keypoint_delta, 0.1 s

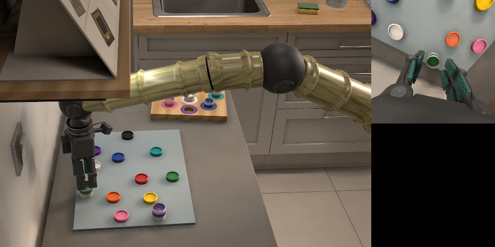R -236 896 1056, 0 100 1, 32 1 -95, 50. Camera 1833, 2 56 83, 100 -3 0

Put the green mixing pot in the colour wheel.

R500503500
